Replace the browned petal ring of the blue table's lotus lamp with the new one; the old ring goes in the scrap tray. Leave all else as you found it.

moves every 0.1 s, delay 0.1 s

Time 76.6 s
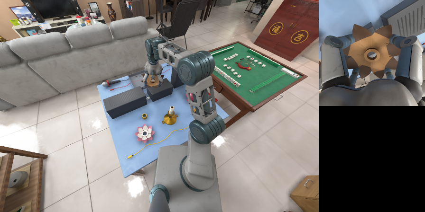C556 R483634398493598516432483571120t500431657i570500658m500570658r431500658e528559327 E508556

R476508539505517506500
R477509538505518507500
R478510537505518507500
R479511536506517508500
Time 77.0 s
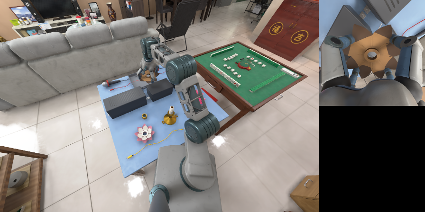C556 R472637415489597524455474585120t500431657i570500658m500570658r431500658e518568337 E508556

R480512534506517509500
R481513532506517509500
R482514529505517510500
R483515526505517510500
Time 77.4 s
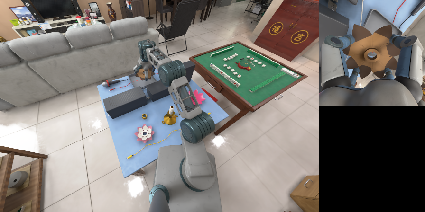C556 R464643429485593533481464591120t500431657i570500658m500570658r431500658e510578344 E508556

R486516525505516511500
R486519524505516511500
R487525521504516511500i487499500m499487500r514499500
R489531518503516511500i487499500m499487500r514499500
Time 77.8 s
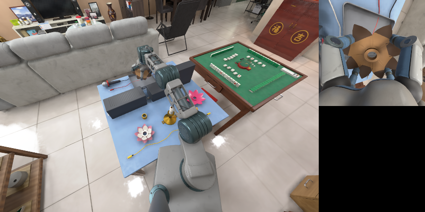C556 R457650439480588542510459591120t500431657i570500658m500570658r431500658e506588348 E508556

R492531513501516510500i487499500m499487500r514499500
R496526507498515509500i487499500m499487500r514499500
R498517502498512507500i487499500m499487500r514499500
R500507501i487499500m499488500r514499500
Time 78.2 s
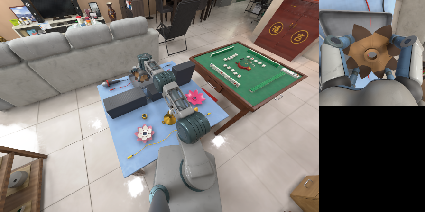C556 R454662444479586546536463586120t500431657i569500658m500570658r431500658e503597351 E508556

Ri487499500m499488500r514499500
Ri487498500m499487500r514498500
Ri487498500m499487500r514498500
R500505500i487498501m499487501r514498501
R499514501501500501500i487498501m499488501r514498501e501510503
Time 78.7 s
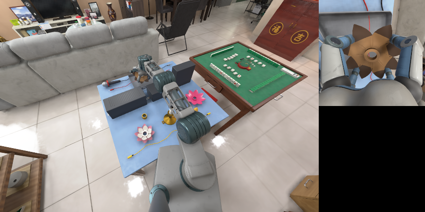C556 R454663444478586547539463585120t500431657i569500658m500570658r431500658e503597351 E508556

R497520503502500501500i487498501m499488501r514498501
R497521503i487498501m499487501r514498500
R498517502i487498501m499487501r514498500
R499513501501500500500i487498501m499487501r514498500
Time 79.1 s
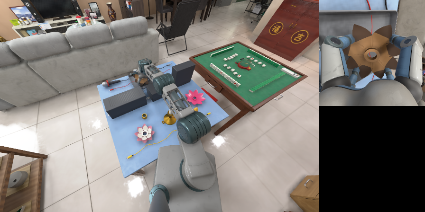C556 R453672445478585548539463584120t500431657i570500658m500570658r431500658e502602352 E508556

R500507501i487498500m499487500r514498500
Ri487498500m499487500r514498500
Ri487498500m499487500r514498500
Ri487498500m499487500r514498500
Ri487498500m499487500r514498500
Rt500504500i493499500m499494500r507499500
R500497500t500501500i500500501m500500501r500500501
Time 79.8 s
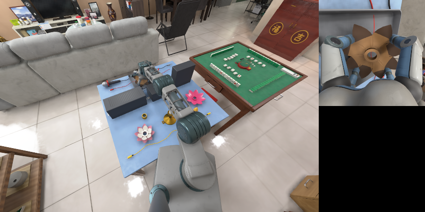C556 R453674445478584549539462584120t500431657i569500658m500570658r431500658e502604352 E508556

R500492500t500498500i502500500m500502500r498500500
R501485500501500501500t500496500i504500500m500504500r496500500
R501478499t500489500i510500500m500510500r490500500
R501471500t500485499i515500499m500514499r485500499
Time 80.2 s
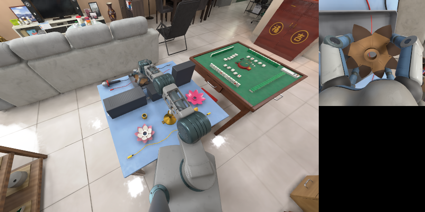C556 R453670445477584549539461583126t500427657i573500658m500573658r427500658e503602352 E508556

R501464499501500501500t500490500i510500499m500509499r490500499
R501458497501501501500t500497500i504500499r496500499
R507454492500503501500
R513456486498503501500
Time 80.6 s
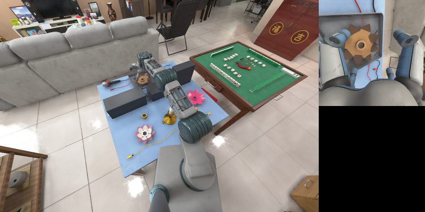C556 R453654445477583551541461583149t500416657i584500657m500583657r416500657e504593350 E508556

R522465476496503500500e524465484
R531478467494503499500e530463480
R536488460493503498500e532464477
R537493458493502497500e531466475
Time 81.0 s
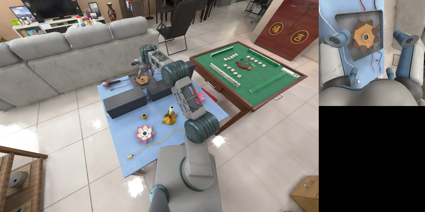C556 R464641434479586547545465583148t500416657i583500657m500583657r417500657e513578343 E508556

R537494458492502497500
R537494458492503497500
R537494458492503497500
R538493458492503497500
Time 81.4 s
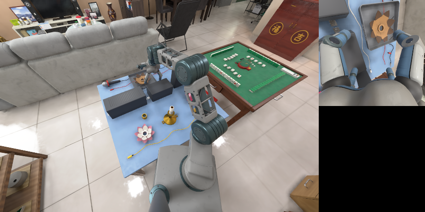C556 R480638416484590540546471584148t500416657i583500657m500583657r417500657e527564332 E508556

R538493458492503497500
R538494458492503497500
R540497461492503497500
R544500466492503497500
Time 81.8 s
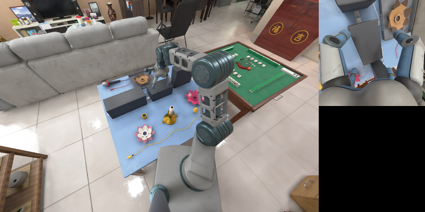C556 R497635398489594531549478584148t500416657i583500657m500583657r417500657e539555320 E508556

R548505473491503497500
R551510481491503497500
R553515488492503498500
R553518494493503498500
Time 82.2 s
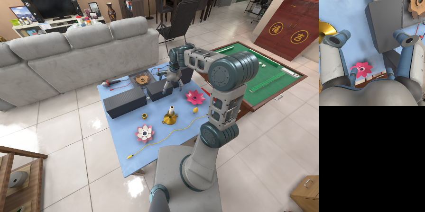C556 R518638388494598521552485584148t500416657i583500657m500583657r417500657e550551313 E508556

R553520499493503498500
R552522502493503499500
R552523506494503499500
R551523507495503499500e520512517
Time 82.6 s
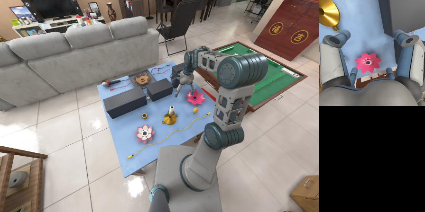C556 R540647388497599511555492583148t500416657i583500657m500583657r417500657e558552316 E508556

R550524508495503499500
R550525509495503499500
R547527509496503499500
R542530508496503498500
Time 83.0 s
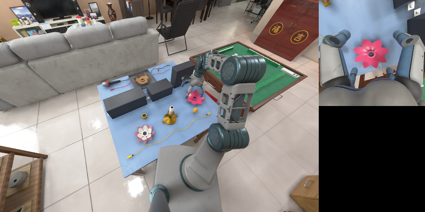C556 R562658392498600504559498581148t500416657i583500657m500583657r417500657e566558324 E508556

R532530505497503499500
R517528503499503499500
R506520501500503499500
R501509500
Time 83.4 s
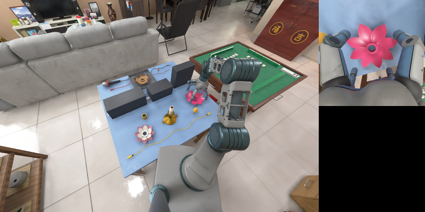C556 R573670393500600500562501578148t500416657i583500657m500583657r417500657e571566332 E508556

R500502500
hold
hold
R499511500t500501500
R499522500
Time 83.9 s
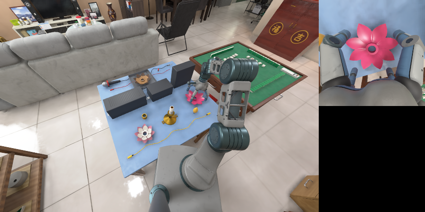C556 R573671394500600500563500578148t500416657i583500657m500583657r417500657e571566333 E508556

R500525500
R500521500
R500512499
R500504500
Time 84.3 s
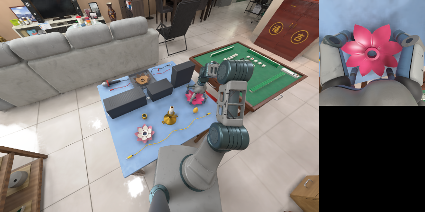C556 R573680394500600500563500578147t500417657i583500657m500583657r417500657e571571337 E508556

hold
hold
Rt500512500i487500500m500488500r513500500
hold
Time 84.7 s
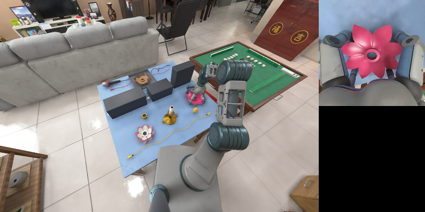C556 R573682394500600500563500578146t500418657i583500657m500583657r417500657e571571337 E508556

Rt500512500i487500500m500488500r513500500
Rt500512500i488500500m500488500r512500500
Rt500501500i497500500m500498500r503500500
Rt500504500i492500501m500493501r508500501
Rt500508501i486500501m500487501r514500501
Rt500510501i484500501m500485501r516500501
R500493500500499500500
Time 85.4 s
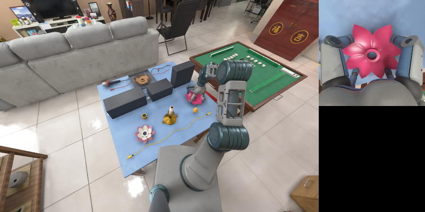C556 R573682393500600500563500578121t500431657i570500657m500570658r430500657e571571337 E508556

R500480500500498500500m500487501
R500466500500493500500t500509500
R500456500500486500500
R499452499500482500500
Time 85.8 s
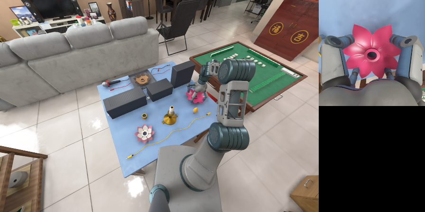C556 R573674393500600500559500581120t500431658i569500658m500570658r431500658e571567334 E508556

R497451498500481500500e501486480
R494452496499480500500
R491453491499480500500
R484457487500481500500
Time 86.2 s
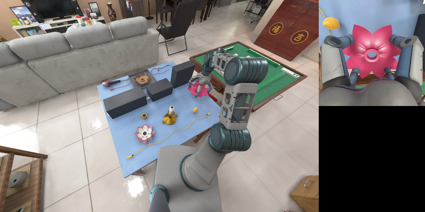C556 R572653393500600500535500594120t500431657i569500658m500570658r431500658e571560326 E508556

R478462481500481500500
R473469476499481500500
R469476472499481500500
R465484470499481500500
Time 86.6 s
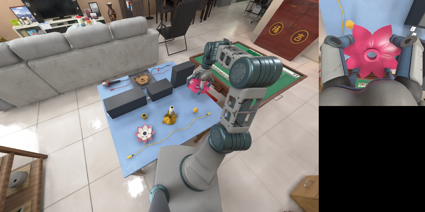C556 R563637385500600501506499600120t500431657i569500658m500570658r431500658e569553315 E508556

R464491469499481500500
R463496468499480500500
R463499468499480501500
R463499467499481501500
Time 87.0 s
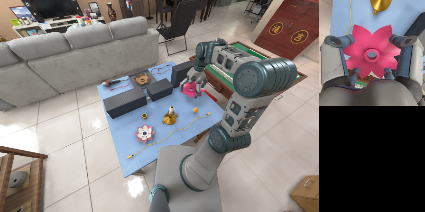C556 R549632371501600500477500597120t500431657i569500658m500570658r431500658e566549303 E508556

R463500468499481500500
R463500468500481500500
R463500468500481500500
R465501468499481501500
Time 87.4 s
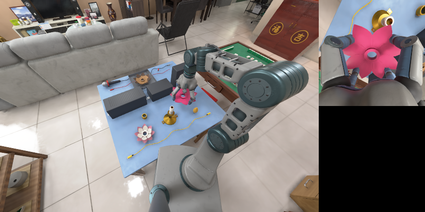C556 R533632357500600501451500587120t500431657i569500658m500570658r431500658e565547295 E508556

R465504469499481501500
R471508475499482500500
R482513485499483500500
R492512493499488500500
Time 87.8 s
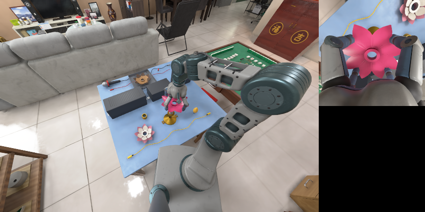C556 R519634344500600501429500570120t500431657i569500658m500570658r431500658e564546292 E508556

R498507498
R500501500500499501500
hold
hold
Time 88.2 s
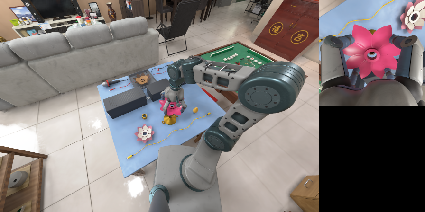C556 R517637342500600500421500562120t500431657i569500658m500570658r431500658e563546293 E508556

R501506500
R501513499
R501519499
R500524500
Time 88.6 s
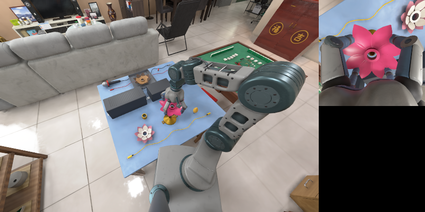C556 R517640342500600500421500562120t500431657i569500658m500570658r431500658e562546293 E508556

R500531500
R500534501
R500527500
R500517499
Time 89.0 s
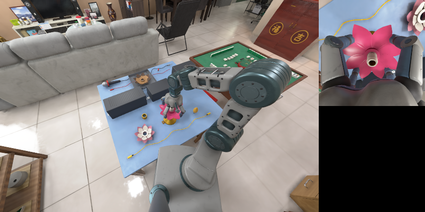C556 R517652342500600500421500562120t500431657i569500658m500570658r431500658e558547298 E508556

R501508500i485499500r515499500
R501502500i485499500r515499500
Ri485499500r515499500
Ri485499500r514499500
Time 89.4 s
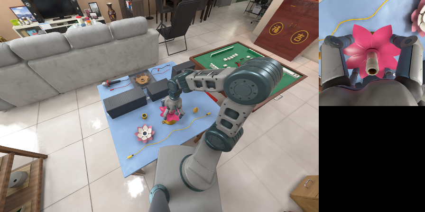C556 R517656342500600500421500562120t500431657i569500657m500570658r431500657e556548300 E508556

Rt500507501i489499501m500490501r511499501
Rt500502500i496500500m500497500r504500500
R500500500t500499500i501500500m500501500r499500500
Rt500497500i503500500m500503500r497500500
R500498500t500495500i505500500m500505500r495500500
R501489500t500491500i509500500m500510500r491500500
R500478500i507500500m500506500r493500500
R500469500t500496500i504500500r496500500
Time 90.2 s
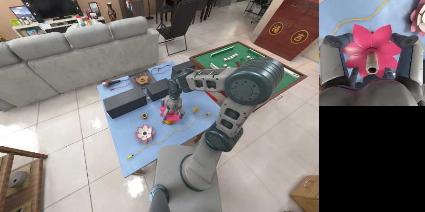C556 R517655342500600500421500562132t500425658i575500658m500576658r425500658e557548299 E508556

R499464499
R493461495500497499500t500501500
R485462490500494499500
R471474482500493500500
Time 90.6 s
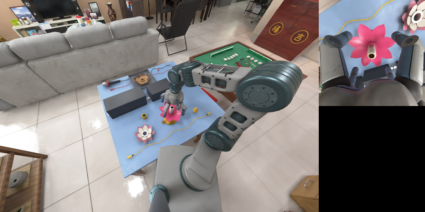C556 R516640341500600500421500561139t500421657i579500658m500579658r421500658e562546293 E508556

R461487475499494500500
R455496471499493500500
R454500470500493500500
R454504469500493500500
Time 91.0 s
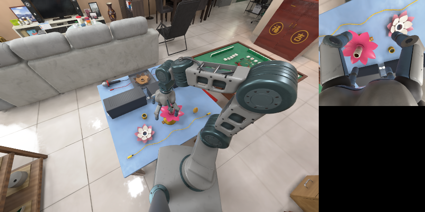C556 R502633331500600500415500553138t500422657i579500658m500579658r421500658e559546293 E508556

R455509470499493500500
R458518472499493500500
R463527475500494501500
R470537480500494501500
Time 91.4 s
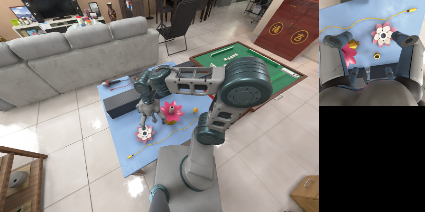C556 R483637318501600500410501544138t500422657i579500658m500579658r421500658e546546297 E508556

R477545484500493501500
R485550490500493501500
R492550495500493501500
R498541498499493501500
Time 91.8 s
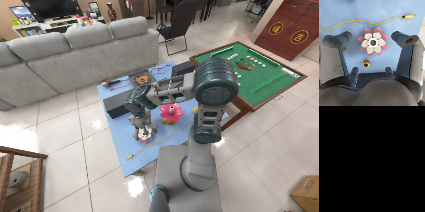C556 R472655311501600500406501535138t500422657i579500658m500579658r421500658e531549299 E508556

R500529500500494501500
R501515501500496501500
hold
hold
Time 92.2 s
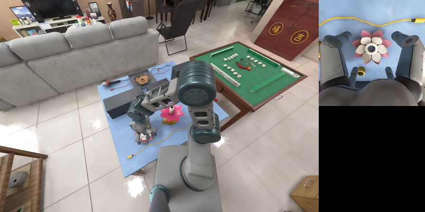C556 R471668310500600500404500527138t500422657i579500658m500579658r421500658e522552301 E508556

hold
R500513500500501500500t500505500i495500500m500496500r505500500
R500526501m500491500
R500529501t500505500r505500500
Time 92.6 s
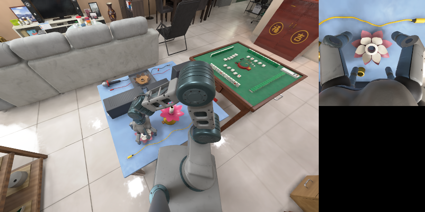C556 R471670311500600500404500527136t500423657i578500658m500578658r422500658e521553301 E508556

R500524500t500505500i495500500m500497500r505500500
R501514500i495500500m500497499r505500500
R500505500t500502500i497500500m500498500r503500500
Rt500505500i492500500m500491500r508500500
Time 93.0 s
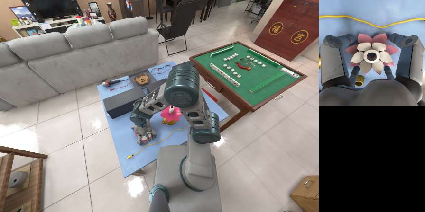C556 R472680311500600500404500527123t500429657i572500658m500571658r428500657e514557303 E508556

R500500500t500501500i499500500m500499500r501500500
Rt500505500i495500500m500496500r505500500
Rt500512500i488500500m500489500r512500500
hold
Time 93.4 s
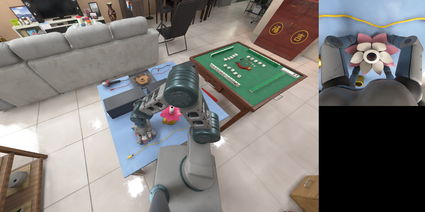C556 R472680311500600500404500527115t500432657i568500658m500566658r433500658e514557303 E508556

Rt500511500i488500500m500489500r512500500
Rt500502500i497500500m500497500r503500500
Rt500506499i490500499m500489499r510500499
Rt500511499i483500498m500482498r517500498
Ri482500498r518500498
R500498500t500511499
R500489500
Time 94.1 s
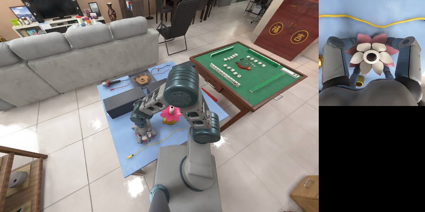C556 R472680311500600500404500527100t500441657i560500657m500560658r441500657e514557303 E508556

R500478500
R500467500
R500459500
R501455500
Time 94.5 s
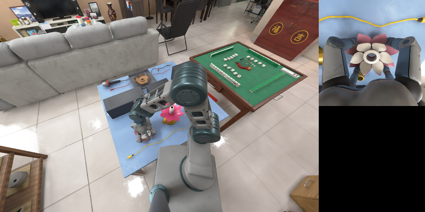C556 R472672311500600500404500527100t500441657i560500657m500560658r441500657e520553301 E508556

R502454501
R505454503
R508455506e531497495
R515458510
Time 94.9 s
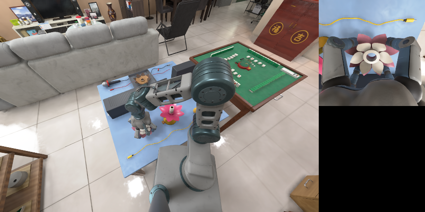C556 R472652311499600500404499527100t500441657i560500657m500560658r441500657e533548299 E508556

R521461513
R525467517
R530474521
R535482523
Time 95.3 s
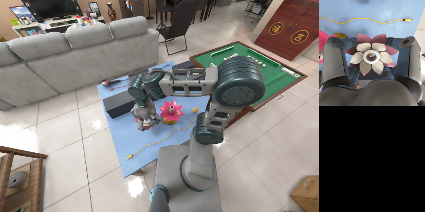C556 R480635317499600500404499527100t500441657i560500657m500560658r441500657e546546297 E508556

R537488524
R538494525
R539498526
R539500526
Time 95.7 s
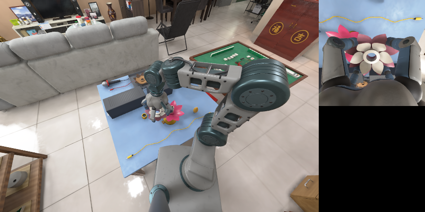C556 R496629327499600500404500527100t500441657i560500657m500560658r441500657e557546293 E508556

R538501525
R535504523
R531509520
R520513513
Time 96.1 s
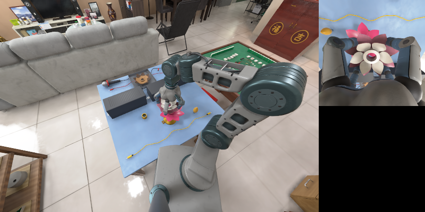C556 R511630338499600499404500527100t500441657i560500657m500560658r441500657e563546291 E508556

R509514506
R502509502
hold
hold
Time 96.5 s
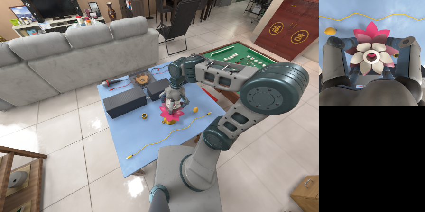C556 R517635342500600500404500527100t500441657i560500657m500560658r441500657e563546292 E508556

hold
R499505500
R499510501
R499513501
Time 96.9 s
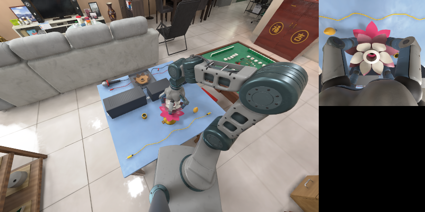C556 R517636342500600500404500527100t500441657i560500657m500560658r441500657e563546292 E508556

R500512500
R500513500
R500514500
R500519500
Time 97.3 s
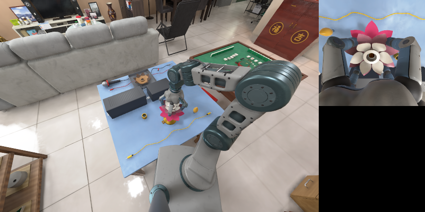C556 R517642342500600500404500527100t500441657i560500657m500560658r441500657e561546294 E508556

R500523500
R500520500
R500513500
hold
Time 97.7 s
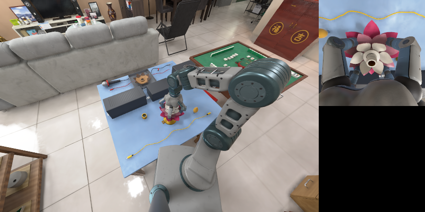C556 R517651342500600500404500527100t500441657i560500657m500560658r441500657e558547297 E508556

R500501500
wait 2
Rt500505500i492500500m500491500r508500500
Rt500499500i501500500m500499500r501500500
Rt500498500i502500500m500502500r498500500
Rt500496500i504500500m500504500r496500500
R500501500t500496500i504500500m500505500r496500500
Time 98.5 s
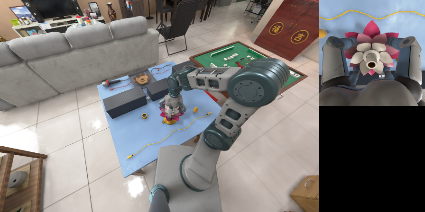C556 R517651342500600500404500527103t500439657i561500657m500561658r439500658e558547297 E508556

Rr496500500
Ri504500500m500505500r496500500
Rt500498500m500505500
R500496500i504500500m500505500r496500500
